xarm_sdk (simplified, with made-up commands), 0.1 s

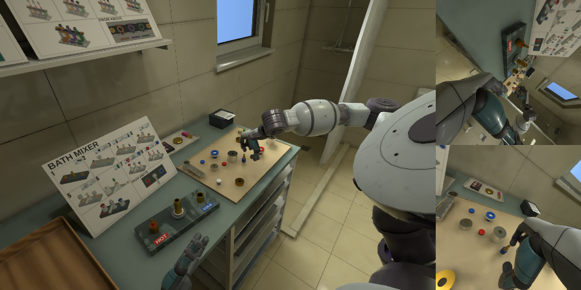R 697 -333 875, 0 1 -100, 92 -39 -1, 26, tips 24 25 133, 25 91 135, 9 54 93. L 503 178 973, 7 -85 52, -45 44 78, 119, tips 21 14 152, 30 -130 154, 6 -130 154. Base. Camera 236 388 1504, 56 -61 -56, -75 -67 -1
right.set_servo_cartesian([696.7, -333.1, 875.0, -179.7, -0.7, 67.2])
right.set_gripper_position(189)
right.move_thumb(23.9, 25.5, 133.3)
right.move_index(25.0, 90.5, 135.2)
right.move_middle(8.7, 54.0, 92.6)
left.set_servo_cartesian([502.7, 178.4, 972.5, 56.1, -20.3, 17.9])
left.set_gripper_position(850)
left.move_thumb(21.4, 13.6, 151.9)
left.move_index(29.9, -129.6, 153.6)
left.move_middle(5.8, -130.1, 154.5)
base.move(0.0, 0.0, 0.0)

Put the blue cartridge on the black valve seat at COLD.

right.set_servo_cartesian([697.3, -336.6, 867.1, -179.7, 0.0, 66.5])
right.set_gripper_position(190)
right.move_thumb(23.9, 25.4, 133.3)
right.move_index(25.0, 90.2, 135.1)
right.move_middle(8.7, 54.1, 92.7)
left.set_servo_cartesian([503.0, 178.3, 972.1, 56.1, -20.3, 17.9])
left.move_thumb(21.4, 13.5, 151.9)
base.move(0.0, -0.2, 0.0)
